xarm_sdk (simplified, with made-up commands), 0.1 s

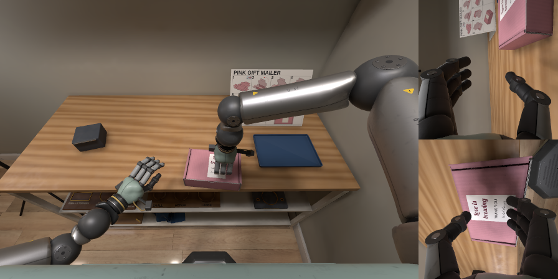R 498 -54 133, 22 0 -98, -97 10 -22, 61, tips 0 -39 145, 23 39 147, 0 40 147, -23 42 147. L 442 196 158, 82 -53 -21, -18 11 -98, 59, tips 0 40 145, 23 -38 147, 0 -37 147, -23 -38 147. Base. Camera 131 4 724, 63 0 -78, 0 -100 0
right.set_servo_cartesian([498.5, -54.4, 132.8, -167.5, 1.2, -95.3])
right.set_gripper_position(414)
right.move_thumb(0.0, -39.3, 144.8)
right.move_index(23.0, 38.6, 147.0)
right.move_middle(0.0, 39.8, 146.5)
right.move_ring(-23.0, 41.6, 147.0)
left.set_servo_cartesian([441.5, 195.8, 158.1, -102.2, -0.3, -122.5])
left.set_gripper_position(400)
left.move_thumb(0.0, 39.8, 145.2)
left.move_index(23.0, -37.8, 146.7)
left.move_middle(0.0, -37.3, 146.9)
left.move_ring(-23.0, -37.9, 146.7)
base.move(0.0, 0.0, 0.0)

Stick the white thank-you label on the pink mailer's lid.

right.set_servo_cartesian([497.2, -105.0, 152.0, -167.7, 6.2, -95.4])
right.set_gripper_position(406)
right.move_thumb(0.0, -39.7, 144.8)
right.move_index(23.0, 38.7, 147.0)
right.move_middle(0.0, 38.2, 146.1)
right.move_ring(-23.0, 38.7, 146.5)
left.set_servo_cartesian([441.2, 196.1, 157.3, -102.2, -0.2, -122.4])
left.set_gripper_position(404)
left.move_thumb(0.0, 40.2, 145.2)
left.move_index(23.0, -38.1, 146.8)
left.move_middle(0.0, -37.7, 147.0)
left.move_ring(-23.0, -38.3, 146.8)
